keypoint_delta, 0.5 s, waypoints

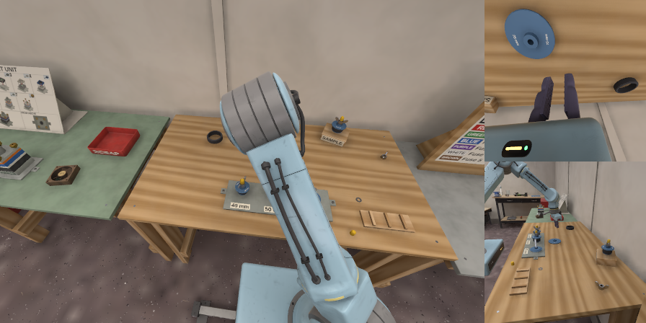R 79 549 535, -5 99 13, -99 -3 -12, 19. Base. Camera 653, 0 76 66, 100 0 0

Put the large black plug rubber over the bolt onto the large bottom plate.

R374528623481494534485494517 B500500500
